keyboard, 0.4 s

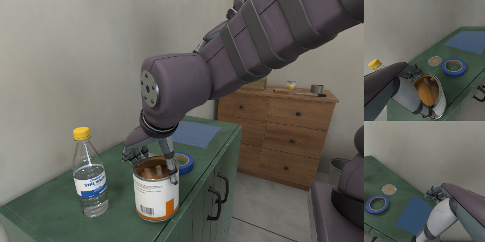R 113 52 689, 0 100 0, -88 0 47, 114, tips 15 -24 137, 21 109 141, 4 109 141, -13 110 136, -28 111 118. L -43 254 381, 17 97 17, 73 -1 -68, 99, tips 7 -1 143, 21 -114 139, 4 -116 141, -13 -112 136, -32 -120 113. Camera 373, 0 34 94, 100 0 0

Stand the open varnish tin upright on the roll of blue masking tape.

L> d13 r38 w60 e9 x15
